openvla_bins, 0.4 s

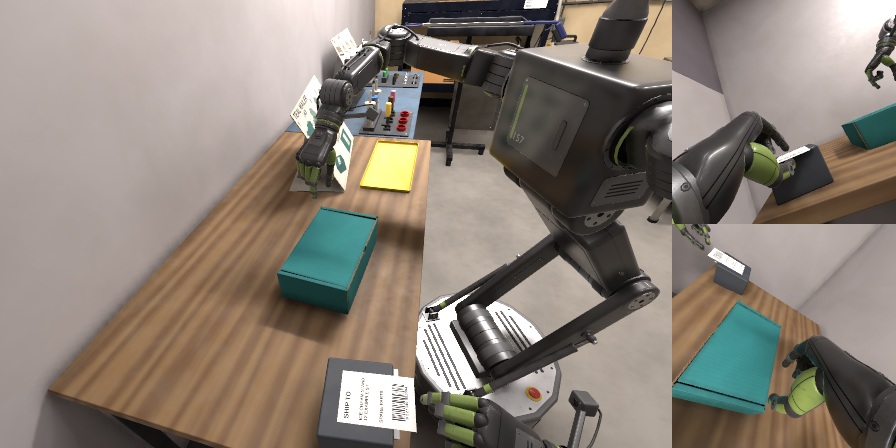R -35 -89 778, 1 81 58, -51 51 -70, 30, tips 15 16 124, 15 77 125, 6 44 74, -10 40 66, -21 39 59. L 142 266 463, -75 8 66, 52 70 50, 5, tips 16 -32 123, 16 -61 124, 6 -44 73, -10 -40 65, -21 -39 59. Base. Camera 592, -5 -77 -63

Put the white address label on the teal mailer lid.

128 128 128 128 128 128 78 128 128 128 128 128 128 128 128 128 128 128 128 128 128 128 112 129 132 128 128 128 27 127 133 130 127 122 130 128 128 129 128 128 128 128 128 128 128 128 128
